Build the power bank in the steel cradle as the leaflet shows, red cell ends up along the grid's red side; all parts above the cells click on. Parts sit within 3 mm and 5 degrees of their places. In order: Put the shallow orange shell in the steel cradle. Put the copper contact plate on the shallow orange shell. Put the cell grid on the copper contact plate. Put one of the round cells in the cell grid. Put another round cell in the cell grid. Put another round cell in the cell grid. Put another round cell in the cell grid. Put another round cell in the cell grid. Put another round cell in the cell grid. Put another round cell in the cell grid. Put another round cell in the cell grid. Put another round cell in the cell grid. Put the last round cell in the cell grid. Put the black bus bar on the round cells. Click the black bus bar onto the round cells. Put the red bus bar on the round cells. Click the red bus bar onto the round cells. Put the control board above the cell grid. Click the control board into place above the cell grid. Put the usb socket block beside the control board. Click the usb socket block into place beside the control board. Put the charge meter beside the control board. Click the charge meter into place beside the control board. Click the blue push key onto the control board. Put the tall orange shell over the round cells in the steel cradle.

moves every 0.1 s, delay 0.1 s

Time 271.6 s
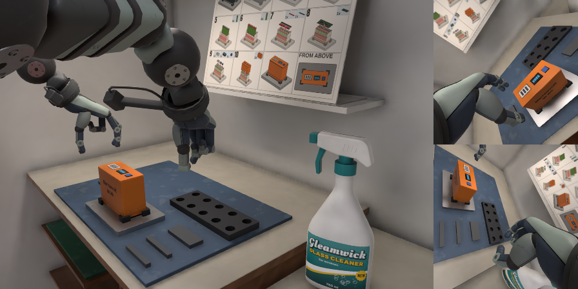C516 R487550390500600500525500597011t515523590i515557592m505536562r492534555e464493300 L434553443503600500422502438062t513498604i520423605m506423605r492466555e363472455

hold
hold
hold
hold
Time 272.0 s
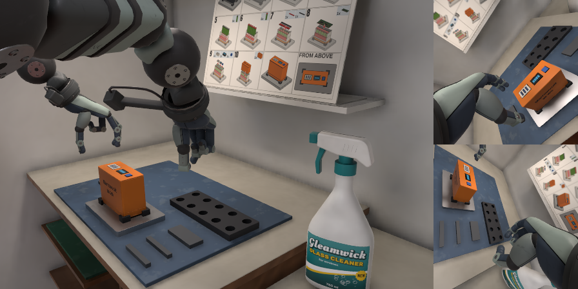C516 R487550390500600500525500597011t515523590i515557592m505536562r492534555e464493300 L434553443503600500422502438062t513498604i520423605m506423605r492466555e363472455

hold
hold
hold
hold
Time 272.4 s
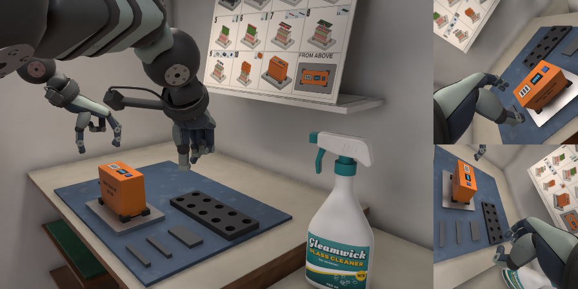C516 R487550390500600500525500597011t515523590i515557592m505536562r492534555e464493300 L434553443503600500422502438062t513498604i520423605m506423605r492466555e363472455

done
